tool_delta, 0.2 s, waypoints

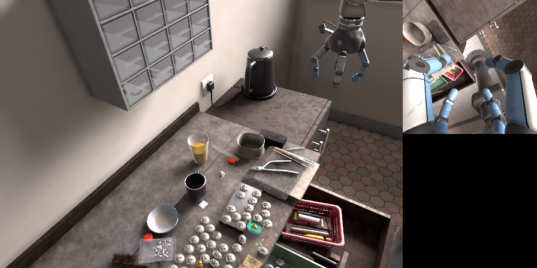R 372 451 732, 1 100 0, 92 0 -38, 92, tips 0 -58 147, 50 0 147, 0 50 147, -50 0 147. Camera 1515, -7 66 75, 99 10 0

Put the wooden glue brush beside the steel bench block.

R472476531500500491481t500509500i488500500m500488500r512500500
